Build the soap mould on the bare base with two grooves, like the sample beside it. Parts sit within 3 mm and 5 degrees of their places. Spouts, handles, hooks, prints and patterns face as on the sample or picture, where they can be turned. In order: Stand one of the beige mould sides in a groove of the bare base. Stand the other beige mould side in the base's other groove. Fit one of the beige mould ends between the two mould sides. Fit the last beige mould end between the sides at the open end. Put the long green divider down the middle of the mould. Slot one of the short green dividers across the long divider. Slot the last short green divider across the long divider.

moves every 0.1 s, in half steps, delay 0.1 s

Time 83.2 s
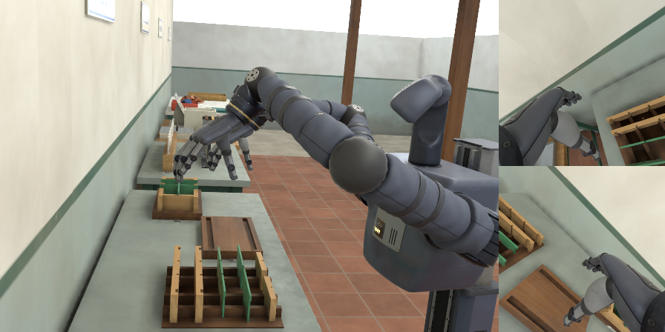C512 R494586639500600500404500473096t515488623i521606624m504606625r487607622l472604602e590548677 L483565520500600500596500527096t515512623i521394624m504394625r487393622l472396602e549543463

hold
R500496500 L500496500
R500488500e500490500 L500490500e500490500
R500478500e500478500 L500478500e500478500
R500468500e500466500 L501468498e501468498
R501460498e500462500 L503460500e500462500
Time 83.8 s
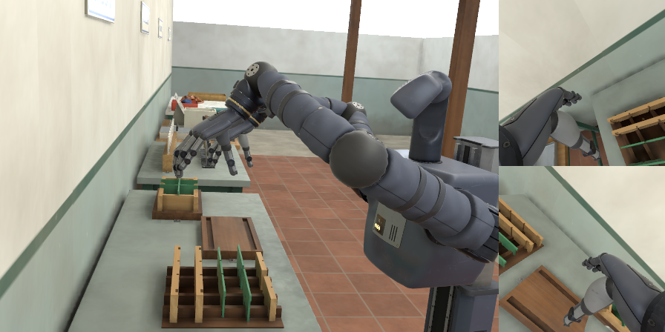C512 R494580639500600500404500473096t515488623i521606624m504606625r487607622l472604602e590544677 L483559520500600500596500527096t515512623i521394624m504394625r487393622l472396602e550538463

R501452498e500460500 L502452501e500456503
R500450500e500460500 L500450500e500456503
R502456501e500460500 L500454500e500458500
R500460500e500458500 L500460500e500458500
R500460500e500458500 L500460500e500460500
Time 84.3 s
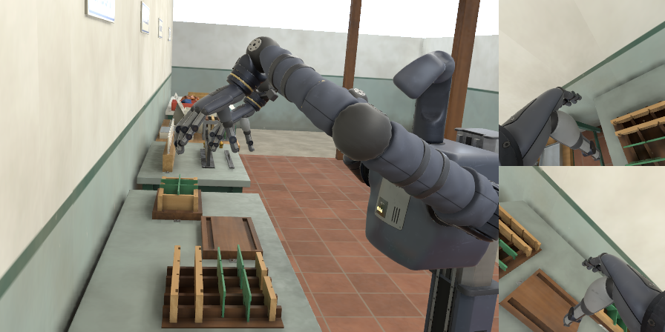C512 R494569639500600500404500473096t515488623i521606624m504606625r487607622l472604602e590533677 L483548520500600500596500527096t515512623i521394624m504394625r487393622l472396602e550527463

R500458500e500460500 L501458498e500460500
R501460498e500460500 L501460498e500460500
R501460498e500460500 L500460500e500460500
R500460500e500460500 L500460500e500460500
R500462500e500460500 L500462500e500462500
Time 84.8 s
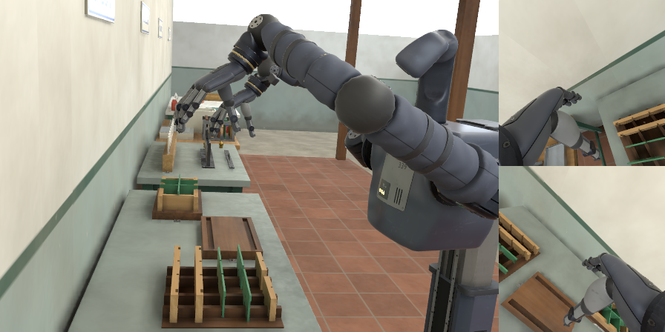C512 R494557639500600500404500473096t515488623i521606624m504606625r487607622l472604602e590522677 L483535520500600500596500527096t515512623i521394624m504394625r487393622l472396602e550516463

R500460500e500460500 L500462500e500460500
R500458500e500460500 L501460498e500460500
R500462500e500462500 L501460498e500460500
R501462498e500462500 L500462500e500462500
R501462498e500462500 L500462500e500462500
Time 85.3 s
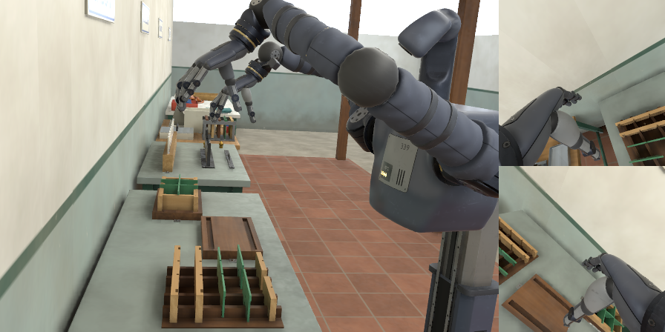C512 R494547639500600500404500473096t515488623i521606624m504606625r487607622l472604602e590511677 L483526520500600500596500527096t515512623i521394624m504394625r487393622l472396602e550505463

R500462500e500462500 L500462500e500462500
R500462500e500462500 L500462500e500462500
R500462500e500462500 L500462500e500462500
R501464498e500462500 L501464498e498462499
R500466500e502460501 L501466498e500462497
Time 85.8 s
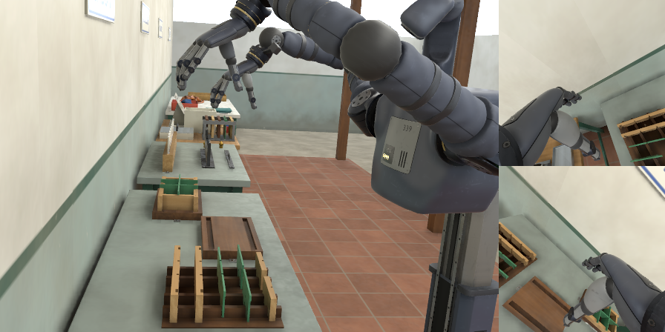C512 R494537638500600500404500473096t515488623i521606624m504606625r487607622l472604602e590501677 L483515520500600500596500527096t515512623i521394624m504394625r487393622l472396602e550494463

R500470500e502460501 L500470500e498464496
R500480500e502472501 L500480500e500476497
R500490500e500488500 L500492500
hold
R500498500
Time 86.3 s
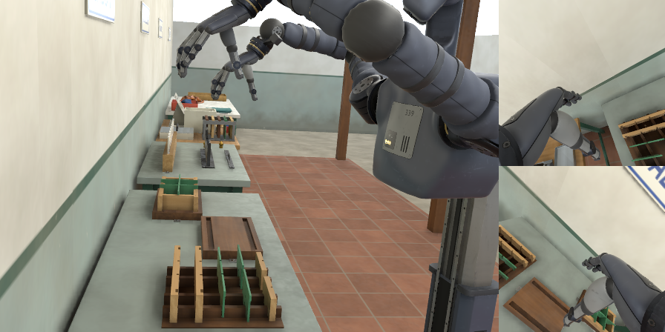C512 R494532639500600500404500473096t515488623i521606624m504606625r487607622l472604602e590495677 L483511520500600500596500527096t515512623i521394624m504394625r487393622l472396602e549489462

hold
hold
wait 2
Ri501500500m501500500r500484501l500495502
Ri502500500r500456492l502471507
Ri502500500m502500500r502439465l506443491
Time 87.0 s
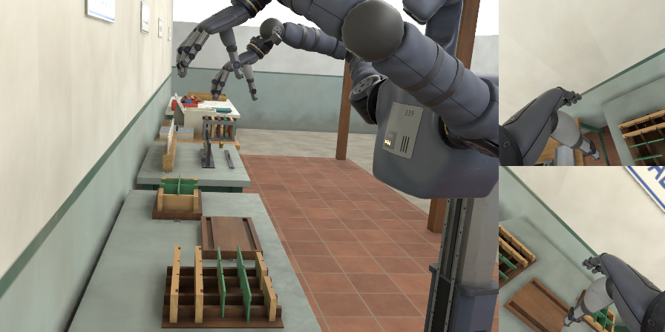C512 R494532639500600500404500473096t515488623i522605624m505606625r487585622l472594607e590495677 L483511520500600500596500527096t515512623i521394624m504394625r487393622l472396602e549489463

Rr503454448l507443463
Rl504469455
Rl500493469
Rl500500490
Rr500501496l501501495
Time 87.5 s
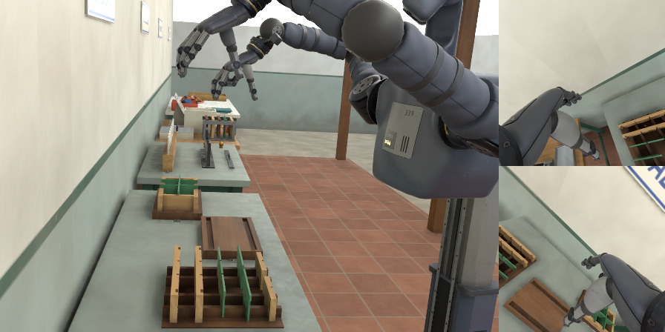C512 R494532639500600500404500473096t515488623i523606624m506606625r490539570l478538562e590495677 L483511520500600500596500527096t515512623i521394624m504394625r487393622l472396602e549489463

Rr500501496l501501497e497512505
Rr500500498e490526510
Rr500500499e486534512
R499504494t500507501i500489501m500492500e486528510 L505500493
R496514485t500512501i500485501m500488500e485516504 L513500482500498500500
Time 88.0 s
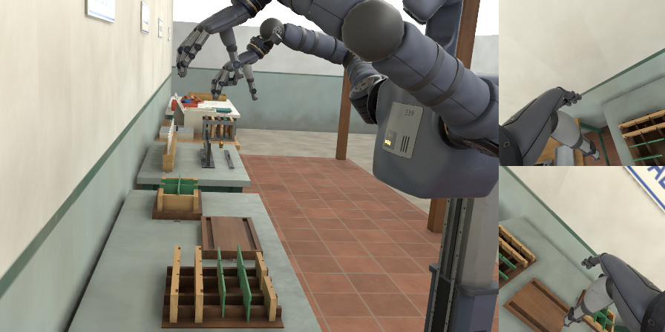C512 R494533638500600500404500473093t515492624i523598626m506601625r490540566l479539559e588501679 L484511519500600500596500527096t515512623i521394624m504394625r487393622l472396602e550489462

R490530466500502500500t500512501i501487500m500488500 L527498465500496500500
R482550441500504500500t500512500i501489500m500488500 L544498443500494500500
R478568424500504500500t500513500i500488500m500488500 L556498427500492500500
R474580411502504501500t500513500i500488500m500488500 L559500419500492500500
R473582413502504501500t500512500i500490500m500488500 L558500424501492498500e551504431
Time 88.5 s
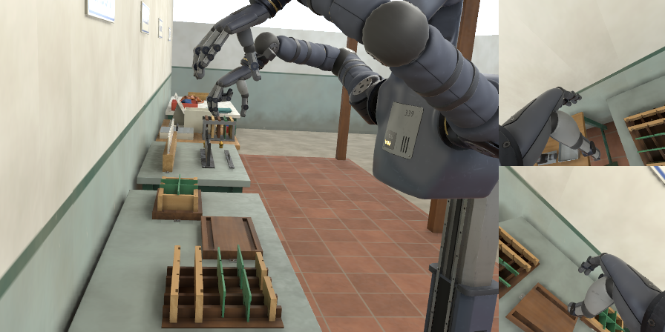C512 R489548622500600500403500476056t515511624i524580625m506584625r490540566l479539559e574507680 L496511504499600500595501532096t515512623i521394624m504394625r487393622l472396602e558491447

R473576423500504500500t500509500i500495500m500495500 L551500433501492498500e557492440
R476570430499504502500t500502500i500497500m500495500e398672475 L547500440498494499500e558488448
R475574427499506502500t500502500m500496500e405662451 L552500436498492499500e557498450
R473578413t500502500i500498500m500498500 L560498427500492500500e562510446
R471584405500504500500t500501500i500499500m500499500 L562500419500492500500e566518444
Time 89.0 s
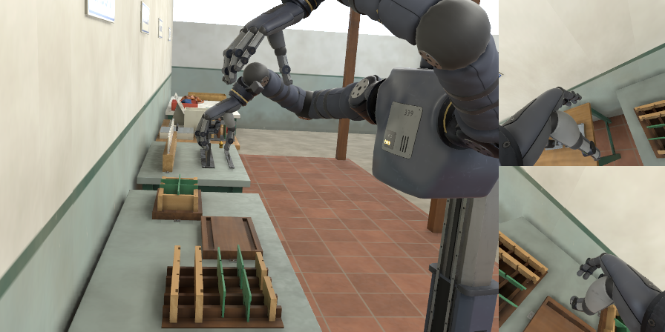C512 R481571599500600499402500480040t515519624i524573625m506575625r490540566l479539559e548546670 L512511484499600500592501540096t515512623i521394624m504394625r487393622l472396602e574491431

R471586402502504501500t500501500 L561500416501492498500e574512449
R471586405502504501500i500501500m500499500 L562498419501492498500e584508453
R471586409500506500500 L563498424498492499500e584516456
R471588412 L563498427498492499500e577524463
R472588410500504503500 L561500423498490499500
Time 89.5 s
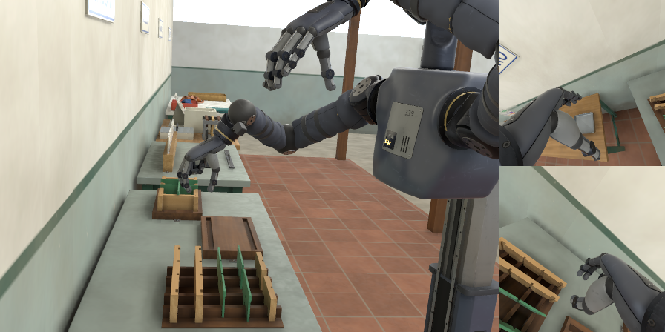C512 R473595573501600500401501485040t515519624i524574625m506574625r490540566l479539559e534568648 L529511462500600500588500547096t515512623i521394624m504394625r487393622l472396602e596496418

R471586409500506503500 L560500420500490500500
R471586409 L560500420500492500500
R473584416499504502500 L561500423500492497500
R477578428499504502500 L557500428500492497500
R484562453 L545498446500494500500
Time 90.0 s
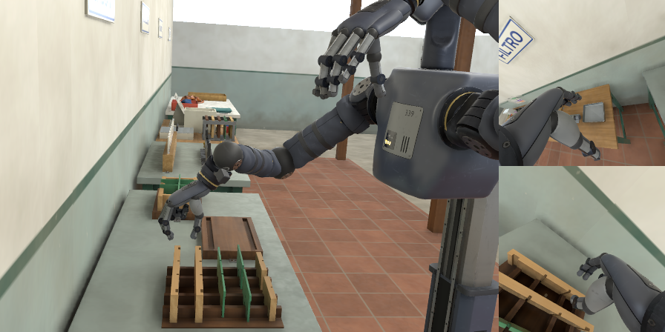C512 R467615552500600500401500489040t515519624i524574625m506574625r490540566l479539559e530580625 L544511443500600500584500553096t515512623i521394624m504394625r487393622l472396602e615507412

R489542478500502500500 L530498465500496500500
R495524494 L514500483
L503500495
hold
hold
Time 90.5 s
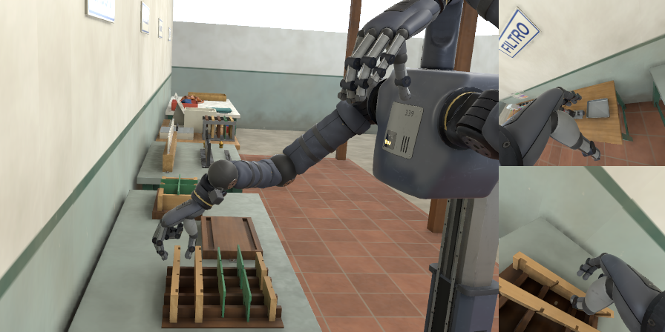C512 R465621548500600500401500490040t515519624i524574625m506574625r490540566l479539559e530582621 L548511438500600500584500555096t515512623i521394624m504394625r487393622l472396602e620510411

R499514502t500503500i500497500m500497500
R499528502t500505500i500495500m500495500e503502502
R500542500t500505500i500495500m500495500
R499548502t500505500i500495500m500495500
R502544501t500504500i500495500m500495500
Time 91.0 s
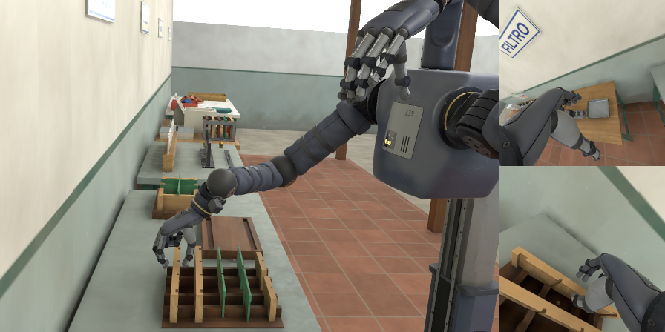C512 R465631549500600500401501490027t515525625i524567625m506567625r490540566l479539559e532584621 L548511438500600500584500555096t515512623i521394624m504394625r487393622l472396602e620510411

R502534501t500504500i500495500m500495500
R500518500t500505500i500495500m500495500
R501506498t500505500i500495500m500495500
Rt500505500i500495500m500495500
Rt500505500i500494500m500495500
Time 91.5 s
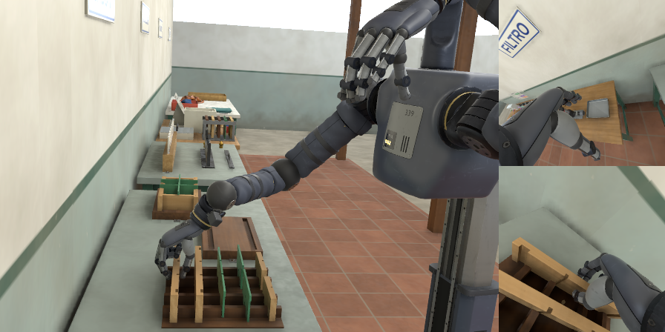C512 R465634548500600500401500490015t515531625i524560626m506560626r490540566l479539559e533585620 L548511438500600500584500555096t515512623i521394624m504394625r487393622l472396602e620510411

Rt500500499i500494500m500499500
Rt500506498i499498499m500498498
Rt501514496i498495498m500495497r500500497l500500498
Rt502520493i498493496m500492496
Rt502520493i498491496m500492496r500500497l501500497
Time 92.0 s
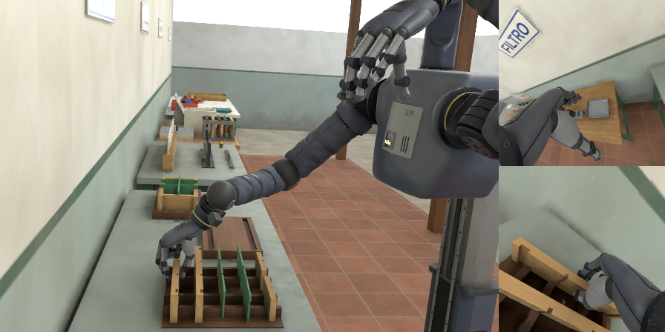C512 R465634548500600500401500490011t515533624i523559626m506559625r490540564l479539558e533585620 L548511438500600500584500555096t515512623i521394624m504394625r487393622l472396602e620510411

Rm499491496r500500497
Rt502518494i499490497l502498499
hold
hold
Rl501499501
Rl501499501
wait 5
R500484500
R500462500
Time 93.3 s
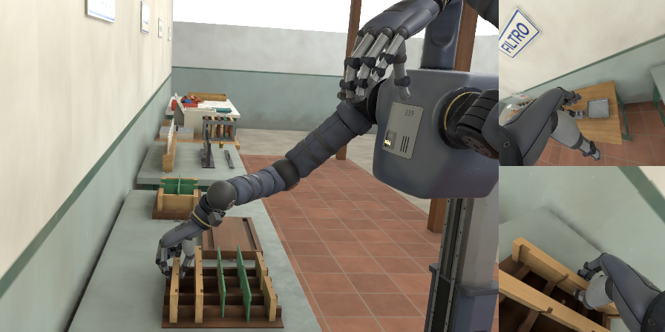C512 R465632548500600500401500490011t515533624i524559626m506559625r490540562l480537557e533585620 L547511438500600500584500555096t515512623i521394624m504394625r487393622l472396602e620510411

R500430500
R500408503
R501404508e475470514
R504422522e481472523
R507452553e502480550
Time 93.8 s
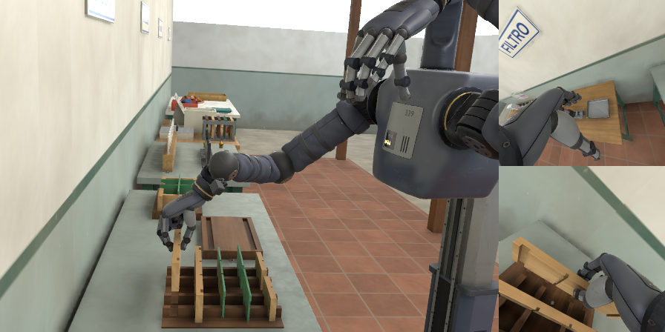C512 R466612551500600500401500490011t515533624i524559626m506559625r490540562l480537557e528579624 L548511438500600500584500555096t515512623i521394624m504394625r487393622l472396602e620510411

R511480586e524484578
R518496615e541478602 L502498504
R519498630e552468614
R520498636e559454614
R521498631e563442609
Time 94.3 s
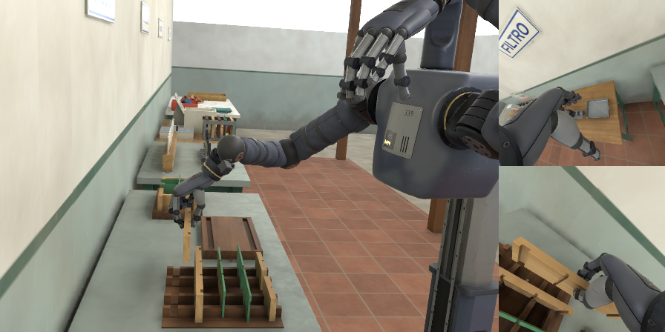C512 R470610581500600500401500490011t515533624i524559626m506559625r490540562l480537557e540571651 L548511438500600500584500555096t515512623i521394624m504394625r487393622l472396602e620510411

R519498630e564426603
R519500630e566410597
R519498633
R519498633
R518498635
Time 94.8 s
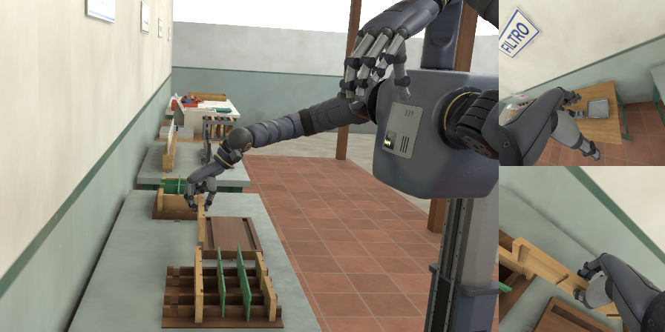C512 R475610617500600500401500489011t515533624i524559626m506559625r490540562l480537557e557545675 L548511438500600500584500555096t515512623i521394624m504394625r487393622l472396602e620510411

R519500630
R517510619
R514524602
R510548570
R505566538
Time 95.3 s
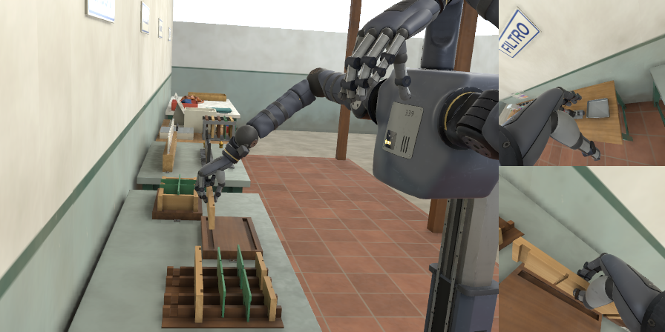C512 R479616646500600500401500490011t515533624i524559626m506559625r490540562l480537557e562521679 L548511438500600500584500555096t515512623i521394624m504394625r487393622l472396602e620510411

R502562514
R499542502
R500520497
hold
R501498498
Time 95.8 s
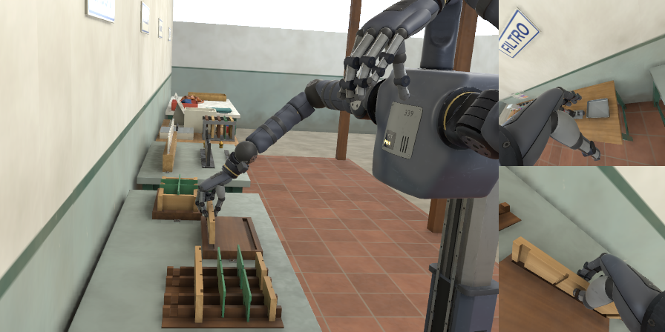C512 R479626648500600500401500490011t515533624i524559626m506559625r490540562l480537557e561530679 L548511438500600500584500555096t515512623i521394624m504394625r487393622l472396602e620510411

hold
hold
R500504500500500503500
R501508498
R503510500499500502500
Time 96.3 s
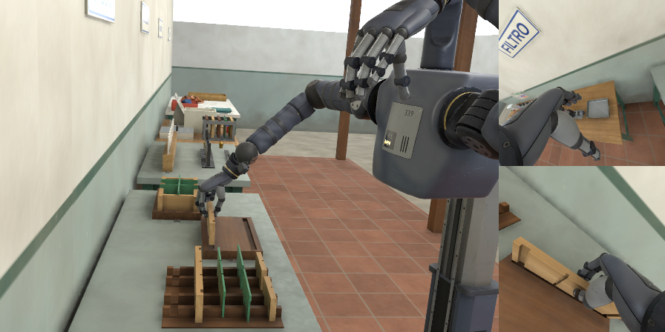C512 R479627648499600500401499490011t515533624i524559626m506559625r490540562l480537557e561530679 L548511438500600500584500555096t515512623i521394624m504394625r487393622l472396602e620510411

R502508501499500502500
hold
hold
hold
hold
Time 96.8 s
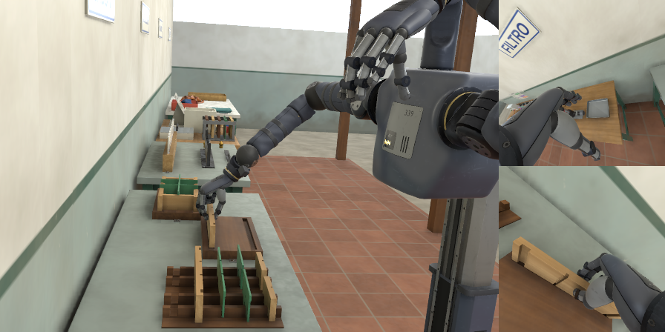C512 R480628648498600500401498490011t515533624i524559626m506559625r490540562l480537557e561531679 L548511438500600500584500555096t515512623i521394624m504394625r487393622l472396602e620510411

hold
R498500499
R498500499499500502500
hold
hold
hold
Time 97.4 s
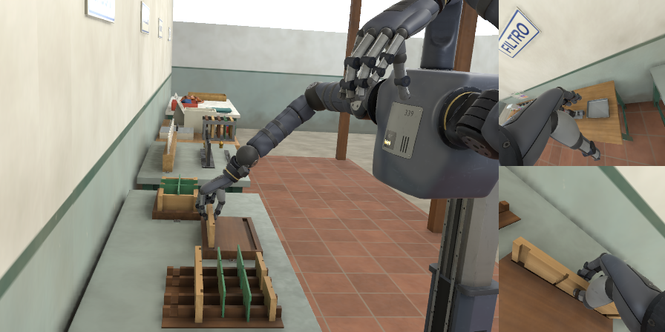C512 R479629648498600499401498490011t515533624i524559626m506559625r490540562l480537557e561532679 L548511438500600500584500555096t515512623i521394624m504394625r487393622l472396602e620510411

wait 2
R500500500
R500502500
R500508500
R500512500
R500514500501498498500
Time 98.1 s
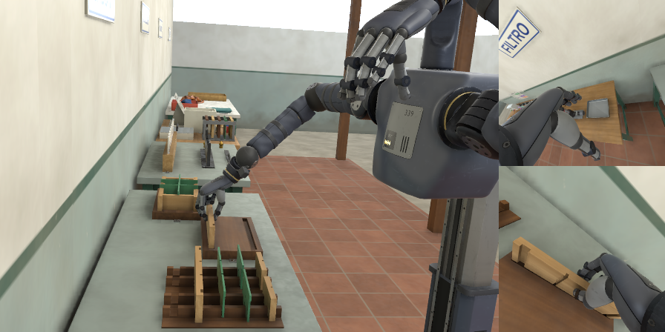C512 R479630648498600499401498490011t515533624i524559626m506559625r490540562l480537557e561534679 L548511438500600500584500555096t515512623i521394624m504394625r487393622l472396602e620510411

R500512500
hold
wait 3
Rt501509497i499495498m500495498l500499500
Rt500500501i500499500m500499500l500500501
Rt500499500i500502500m500502500l500501500
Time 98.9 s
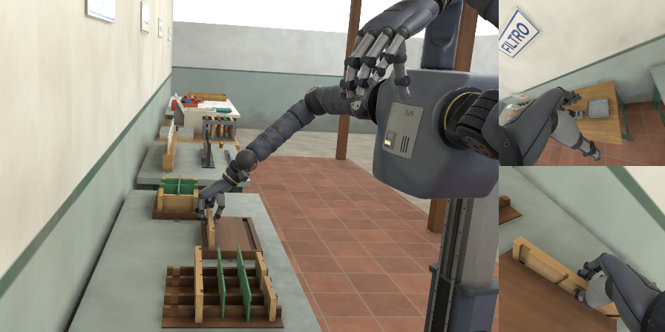C512 R479632648498600500401498489013t515531625i524559626m506559625r490540561l480536557e561535678 L548511438500600500584500555096t515512623i521394624m504394625r487393622l472396602e620510411

R503494500t500498500i500503500m500503500l500501500
R503482500t500497499i500504500m500504500
R501466498t500493500i500509500m500508500r500500501l500500501
R500444493t500490500i500512500m500512500r500500502l500501501
R499432480l500502502
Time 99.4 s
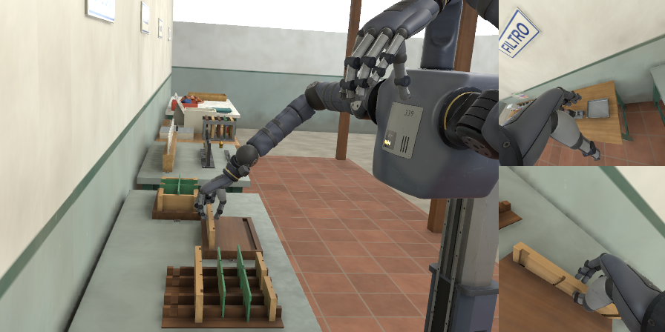C512 R479625647498600500401498489030t515524624i524569626m506569625r490540562l479537558e561528679 L548511438500600500584500555096t515512623i521394624m504394625r487393622l472396602e620510411

R501448450i499505500r500500502
R501476418r500500502
R498492391
R498500374r500500502l500500501
R498500367
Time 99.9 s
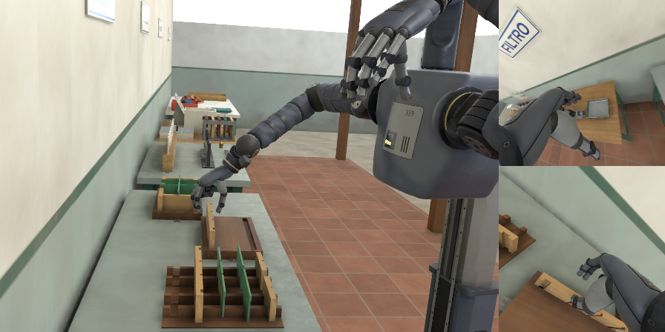C512 R479618624499600500401499489039t515520624i523574626m506574625r490540565l479539559e560539677 L548511438500600500584500555096t515512623i521394624m504394625r487393622l472396602e620510411

R499500365m501500500e465622452
R500500366e455614435
R500500366501502498500e450606421
R499502368
R499502368
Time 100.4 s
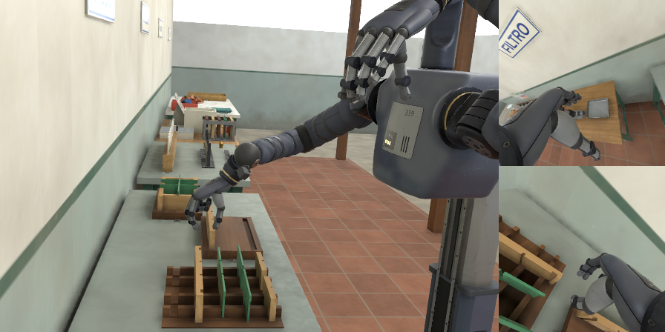C512 R479617587499600500401499490039t515520624i523574626m507574625r490540566l479539560e548570658 L548511438500600500584500555096t515512623i521394624m504394625r487393622l472396602e620510411

R499502368
R499502368
R500510378e458542395
R502522396
R501528435
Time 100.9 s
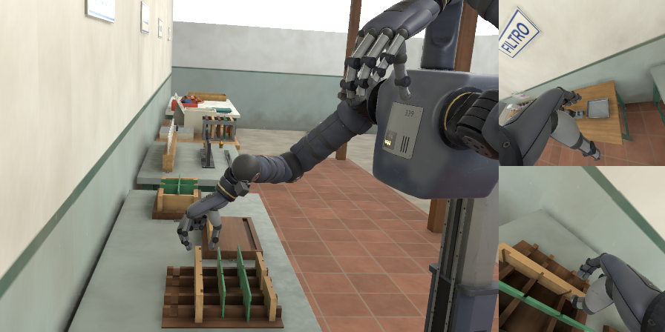C512 R479620554499600501401500490039t515520624i523574626m507574625r490540566l479539560e536584630 L548511438500600500584500555096t515512623i521394624m504394625r487393622l472396602e620510411

R501530471
R500520493
hold
hold
hold
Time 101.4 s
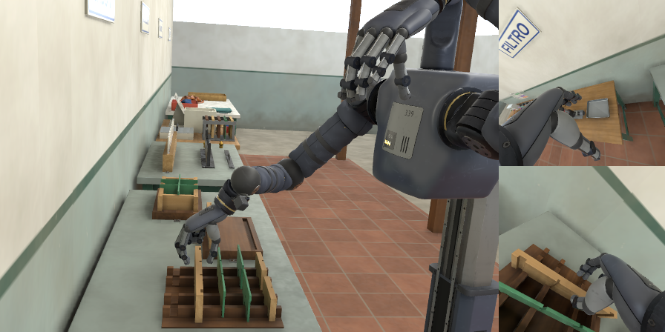C512 R479624550499600500401499490039t515520624i523574626m507574625r490540566l479539560e537586626 L548511438500600500584500555096t515512623i521394624m504394625r487393622l472396602e620510411

R500510500t500504500i500495500m500496500
R502522501t500505500i500494500m500495500
R502532501t500505500i500494500m500495500
R502538501t500504500i500494500m500495500
R502536501t500504500i500494500m500495500
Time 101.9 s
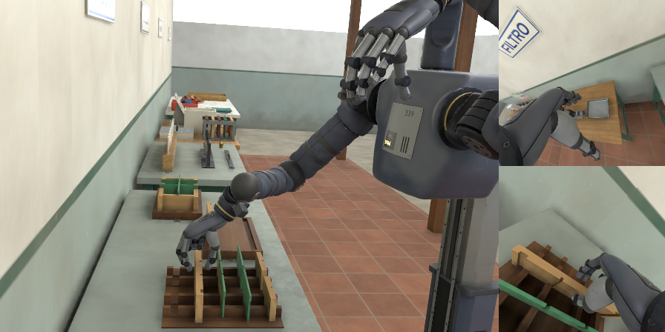C512 R479632550499600500401500490026t515526624i523566626m507567625r490540566l479539560e539588626 L548511438500600500584500555096t515512623i521394624m504394625r487393622l472396602e620510411

R500526500t500504500i500493500m500495500
R500512500t500504500i500493500m500495500
R500504500t500504500i500493500m500495500
Rt500504500i500497499m500495500
Rt500505500i500499499m500495500
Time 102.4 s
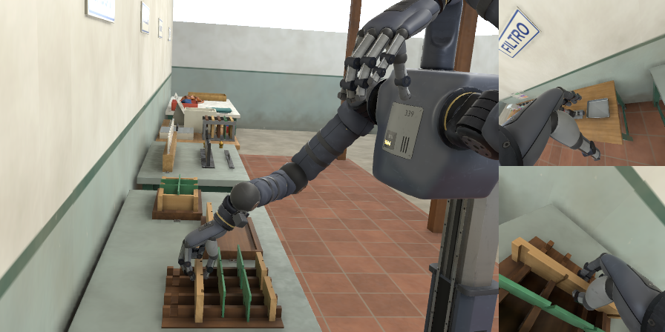C512 R479634550499600500401499490014t515531625i524559626m507559626r490540566l479539560e540589626 L548511438500600500584500555096t515512623i521394624m504394625r487393622l472396602e620510411

Rt499500500m500495500
Rt500505499i499494499m499498499l500500499
Rt501512496i499491498m499495497r500500498l500500498
Rt502519493i498489496m499492495r500500497l501500497
Rt502520493i498489496
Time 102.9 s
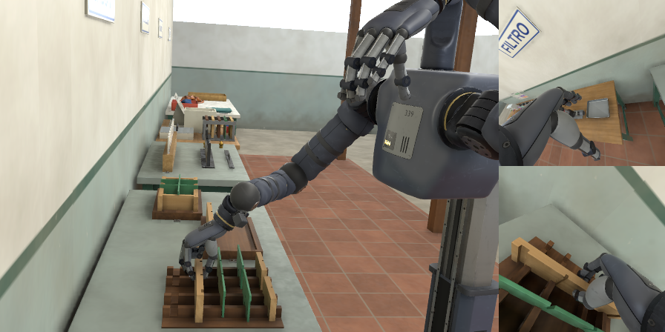C512 R479634550499600500401499490011t515532624i524557626m506558625r491540564l479539558e540589626 L548511438500600500584500555096t515512623i521394624m504394625r487393622l472396602e620510411

Rr500500497l501501497
Rt502518494l502498499
Ri498491497
hold
Rl501499501
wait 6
R502484501
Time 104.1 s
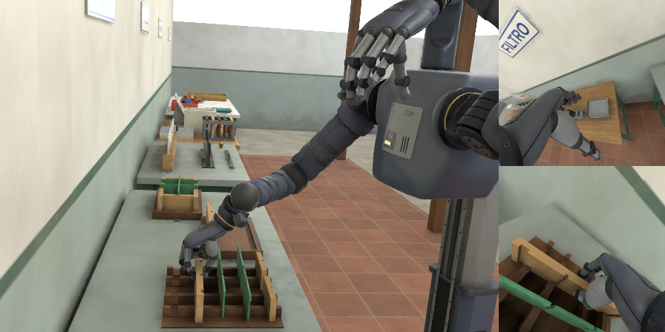C512 R479634550499600500401499490011t515532624i524558626m506558625r491540562l481536557e540589626 L548511438500600500584500555096t515512623i521394624m504394625r487393622l472396602e620510411

R502466501
R500436500e478480504
R501412498
R502408504501496498500
R503418509501490498500
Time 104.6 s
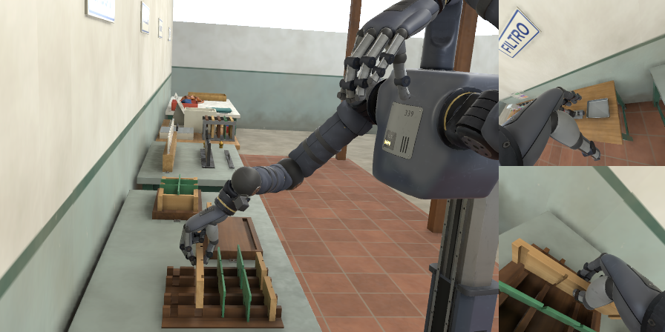C512 R479619550499600500401499489011t516532624i524558626m506558625r491540562l481536557e535584627 L548511438500600500584500555096t515512623i521394624m504394625r487393622l472396602e620510411

R507446529500474500500
R515476549500456500500
R522494569500442497500
R526498579500434497500
R526498582498430499500
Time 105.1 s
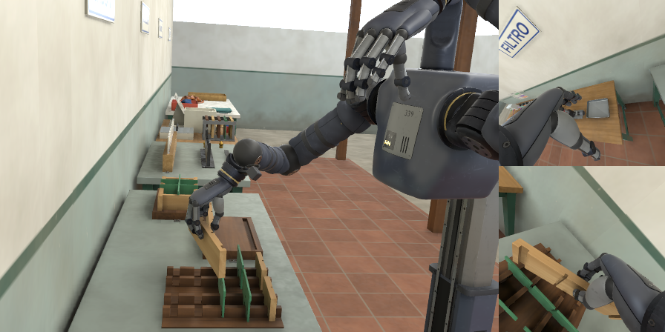C512 R483610562500600501411501454011t516532624i524558626m506558625r491540562l481536557e539573649 L548511438500600500584500555096t515512623i521394624m504394625r487393622l472396602e620510411

R526500579498428499500
R526498579500428500500
R524500580500430500500
R523500582498430499500
R523500582498430499500
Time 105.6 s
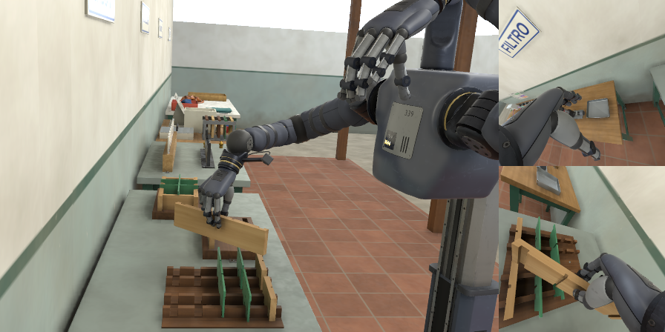C512 R491610586500600501465501406011t516532624i524558626m506558625r491540562l481536557e548552668 L548511438500600500584500555096t515512623i521394624m504394625r487393622l472396602e620510411

R522498581498428499500
R524498580498428499500
R526500579500428497500
R524500580501428498500
R524500580501428498500
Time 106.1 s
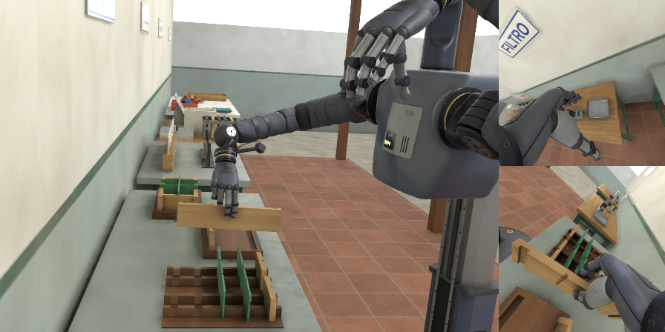C512 R497609607499600500531500405011t516532624i524558626m506558625r491540562l481536557e551547672 L548511438500600500584500555096t515512623i521394624m504394625r487393622l472396602e620510411

R526502582501430498500
R526502582501430498500
R526500582501428498500
R526500582501428498500
R526500582503428500500
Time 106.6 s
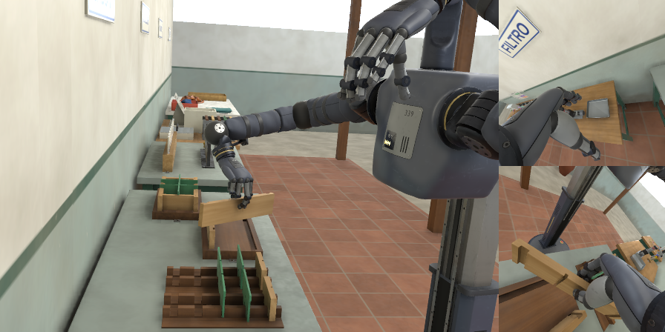C512 R504609629499600499583500444011t516532624i524558626m506558625r491540562l481536557e550546672 L548511438500600500584500555096t515512623i521394624m504394625r487393622l472396602e620510411

R526500582503428500500
R524504580504430498500
R525516573504436498500
R521532564503446500500
R515554542501464498500
